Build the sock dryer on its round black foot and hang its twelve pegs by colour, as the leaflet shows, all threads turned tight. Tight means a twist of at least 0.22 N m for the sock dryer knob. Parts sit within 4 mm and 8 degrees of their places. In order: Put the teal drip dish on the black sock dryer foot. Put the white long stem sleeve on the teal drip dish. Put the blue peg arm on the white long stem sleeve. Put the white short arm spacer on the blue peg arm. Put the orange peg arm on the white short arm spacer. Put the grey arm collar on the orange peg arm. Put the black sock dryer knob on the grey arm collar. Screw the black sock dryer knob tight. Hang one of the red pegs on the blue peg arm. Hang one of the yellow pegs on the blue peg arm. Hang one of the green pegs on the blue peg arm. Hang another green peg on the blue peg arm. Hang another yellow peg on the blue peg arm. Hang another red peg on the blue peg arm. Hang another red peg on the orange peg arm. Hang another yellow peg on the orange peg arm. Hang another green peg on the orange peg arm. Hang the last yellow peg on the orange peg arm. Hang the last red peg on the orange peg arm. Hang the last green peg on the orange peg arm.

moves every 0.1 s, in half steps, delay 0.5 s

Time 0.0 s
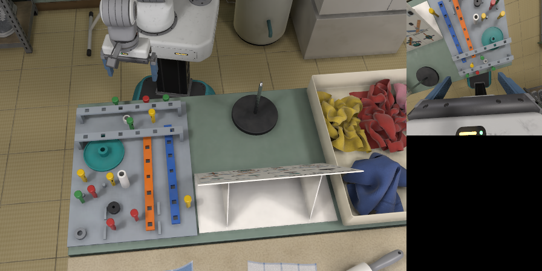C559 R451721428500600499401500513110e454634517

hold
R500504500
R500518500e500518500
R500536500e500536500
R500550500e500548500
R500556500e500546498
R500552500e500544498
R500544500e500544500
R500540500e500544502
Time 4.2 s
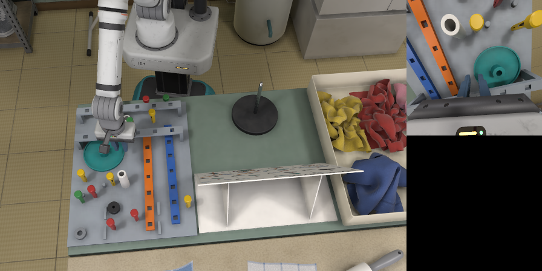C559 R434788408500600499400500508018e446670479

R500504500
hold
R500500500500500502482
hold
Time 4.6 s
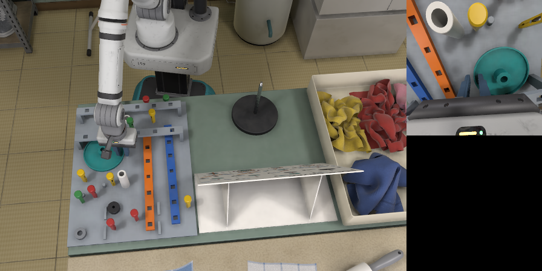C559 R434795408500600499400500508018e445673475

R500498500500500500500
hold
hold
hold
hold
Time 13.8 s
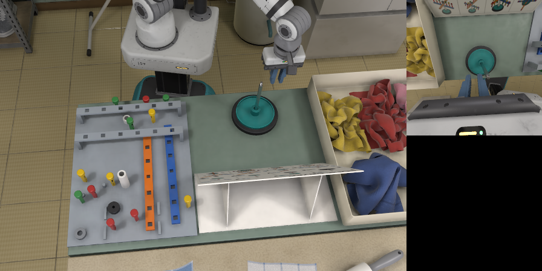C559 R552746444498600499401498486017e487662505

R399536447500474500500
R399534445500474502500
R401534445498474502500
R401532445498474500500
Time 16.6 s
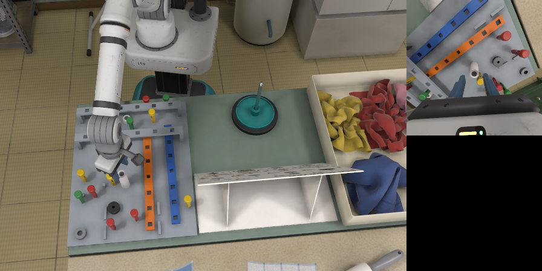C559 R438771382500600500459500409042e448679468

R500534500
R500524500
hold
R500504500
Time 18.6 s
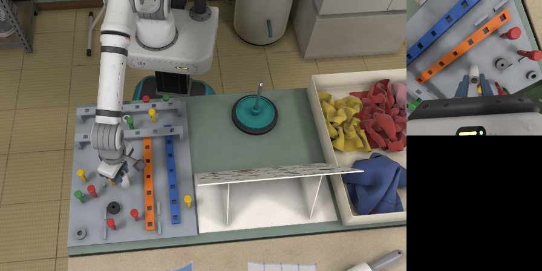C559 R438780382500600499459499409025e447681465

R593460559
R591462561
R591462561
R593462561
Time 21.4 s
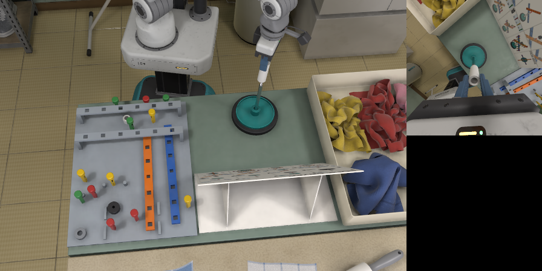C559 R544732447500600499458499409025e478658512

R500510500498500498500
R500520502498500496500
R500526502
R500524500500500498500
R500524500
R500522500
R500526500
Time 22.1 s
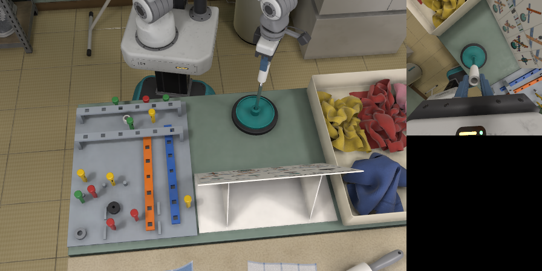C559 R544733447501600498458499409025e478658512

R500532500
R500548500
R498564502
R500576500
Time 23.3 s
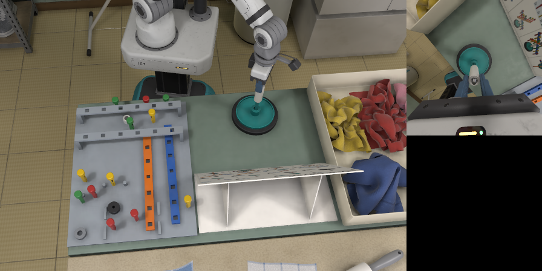C559 R544758448502600498459499409025e483661507

hold
hold
R500502500500500500512
hold
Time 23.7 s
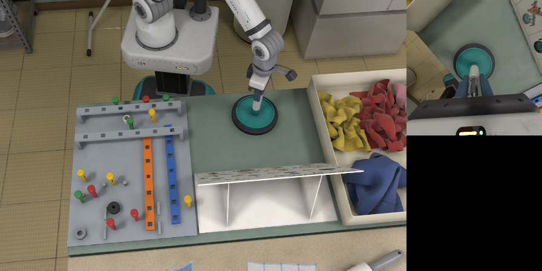C559 R544770448502600498459499409025e487663504

hold
hold
hold
hold
hold
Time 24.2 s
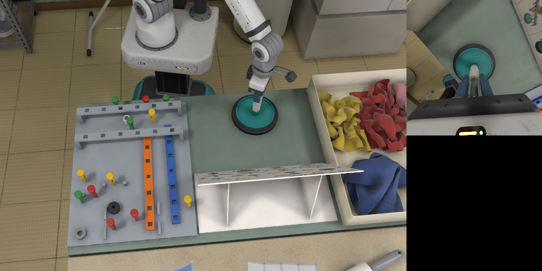C559 R544772448503600498459499409025e487663503

hold
R498484500
R498468500
R498444502
R500426500
R496406498500502500500
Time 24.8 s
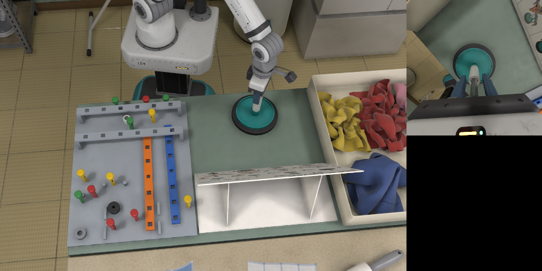C559 R544772448502600498459499409037e487663503

R486402496500506500504
R458424489500514500500
R432460479500524500500
R418508469502530502500
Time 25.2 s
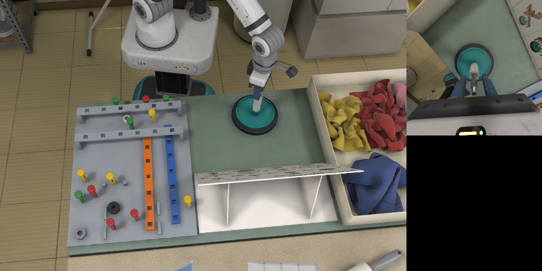C559 R544764448503600498459499409037e485662505

R415544465502534502500
R417562457500534502500
R417562451500534500500
R419558445500532500500
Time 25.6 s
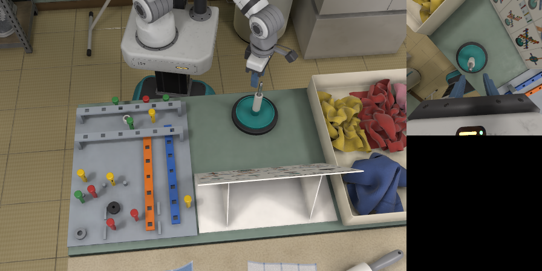C559 R538747446503600497453499412041e478658511

R421558439500532502500
R425554435500532502500
R427552431500534502500
R429550427500534500500
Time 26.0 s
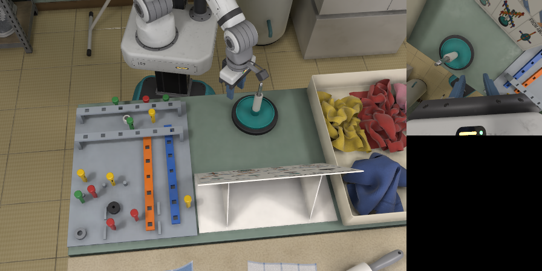C559 R521756438502600498433499425041e473657510

R429548423500532500500
R431546423500532500500
R433544421498532502500
R431542421498532502500
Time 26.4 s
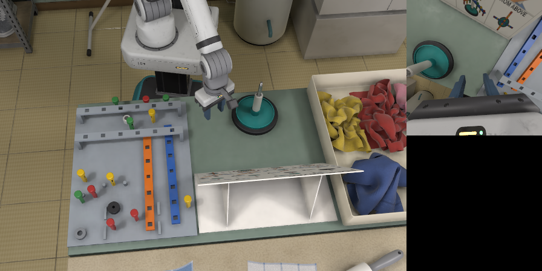C559 R505767426501600498418500443041e472660500

R431540421500532500500
R435534431500528500500
R443530443500524500500
R464524467498514502500
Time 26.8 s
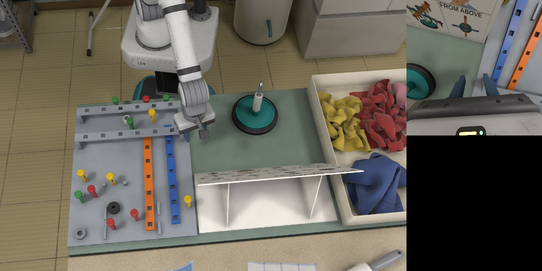C559 R493776412501600499408501461041e470666487

R484524486
hold
R502506502500500500500
R500500500
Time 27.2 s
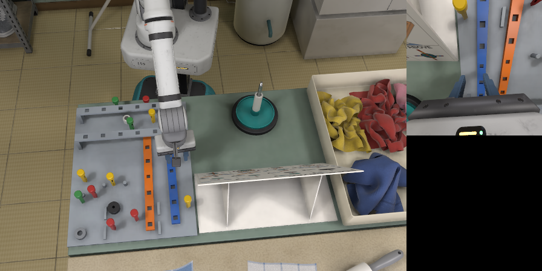C559 R479784397501600499402501482041e465674474

hold
hold
hold
R500508500
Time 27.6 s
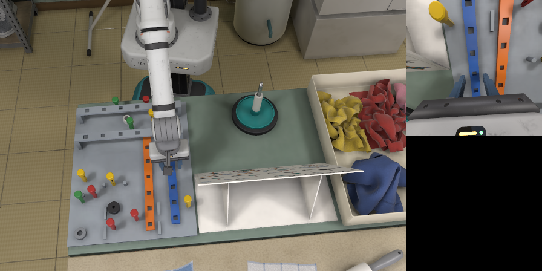C559 R474789392500600499401500488041e464678469

R500518500500502500500
R500528500
R500534500
R500530500
R500520500
hold
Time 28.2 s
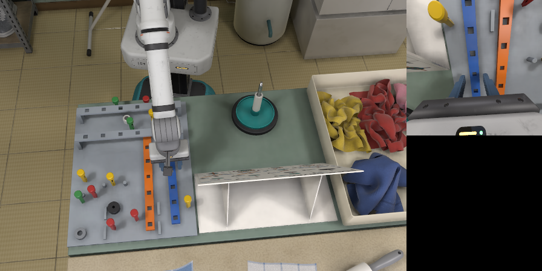C559 R474790392500600499401500488041e464678469

R500502502
hold
R500500500500500500460
hold
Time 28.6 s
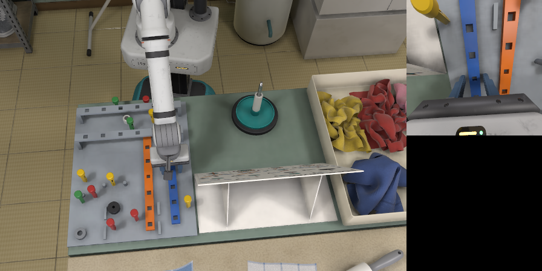C559 R474796392500600499401500489041e464681466

hold
hold
hold
hold
hold
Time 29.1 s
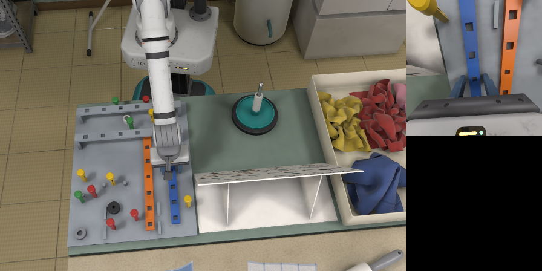C559 R474797392500600499401500489041e464681466

hold
R498488490
R498478476
R497474446
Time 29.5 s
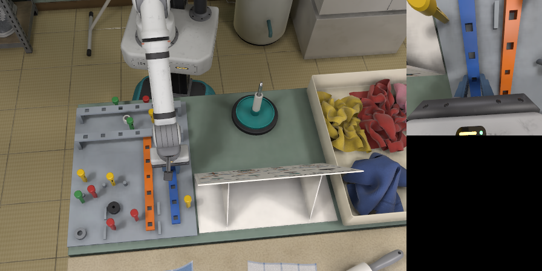C559 R474797392500600499401500489026e464681465

R499474418
R499462404
R499442412
R495416440
R494396466
R492386484
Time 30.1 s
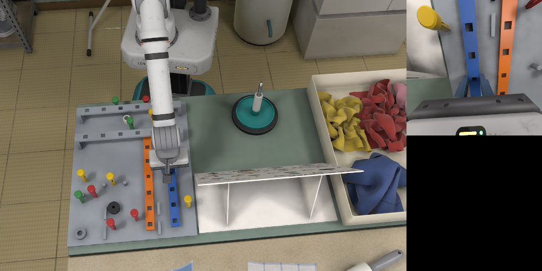C559 R474793387500600499401500489026e464683464

R490384488
R490386492
R492386496500498500500
R500386508500492500500
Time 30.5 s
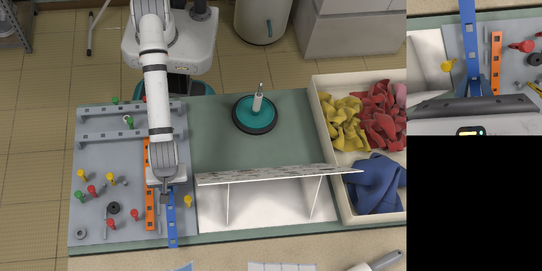C559 R473782370500600499401500489026e464690457

R506390522500486500500
R517400544500478500500
R525410562500472500500
R535426580500466500500
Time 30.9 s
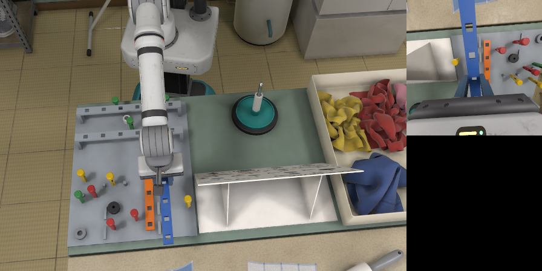C559 R471759368500600499401500489026e462687460

R539440589502464500500
R541450593502462500500
R541454593500460500500
R543458593500460500500
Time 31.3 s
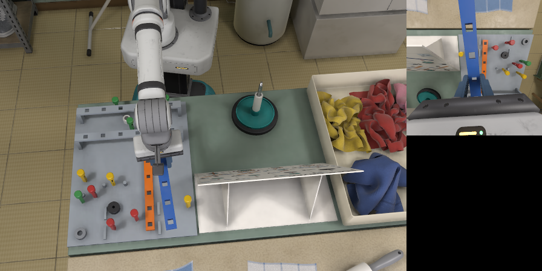C559 R472737372500600499402500480026e462681465

R547464591502460500500
R551476585502462500500
R557494577502462500500
R567518569500460500500
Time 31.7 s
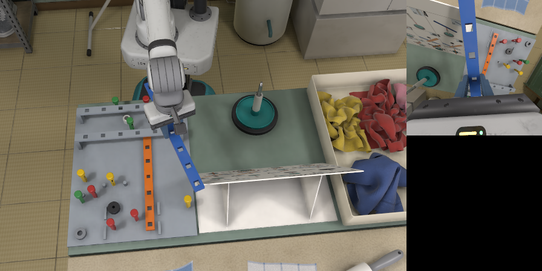C559 R480724389500600499410500456026e464669481

R577538561500460500500
R583546559500460500500
R585546559502462500500
R585546559502462498500
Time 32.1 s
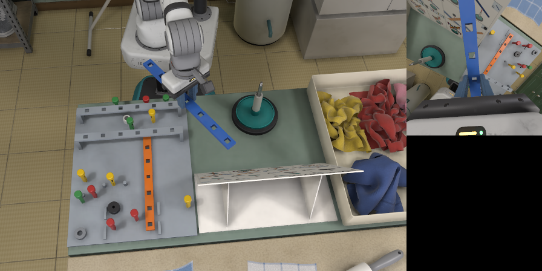C559 R489717407500600499426499433026e465660497

R585546557500462498500
R585546559500460498500
R585544561500460498500
R585546559500460500500
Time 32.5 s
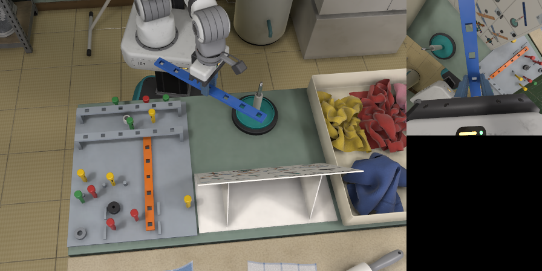C559 R504724420500600499448499415026e468657506

R583546557500462500500
R577542553500466500500
R565536545502470498500
R540530529502480498500
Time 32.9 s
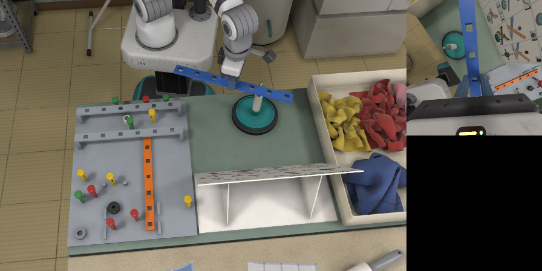C559 R522733432500600499473499404026e472657509

R518526514
R504516504500498500500
hold
hold
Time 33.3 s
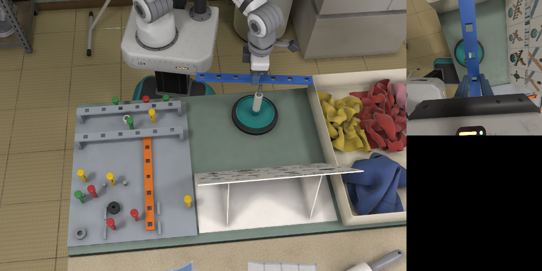C559 R538742444500600499499499400026e478658510

hold
hold
hold
hold
